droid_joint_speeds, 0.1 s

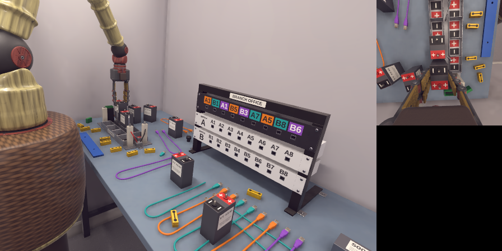R joints -28 24 27 88 0 41 128, 558 285 141, 0 0 -100, -98 18 0, 46. Torso joints 312. Base. Camera -89 -748 440, 73 60 -33, 65 -75 9

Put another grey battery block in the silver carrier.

[0.02, 0.07, 0.04, -0.02, 0.00, -0.08, -0.03, 0.75, 0.000, 0.000, 0.000, 0.00]
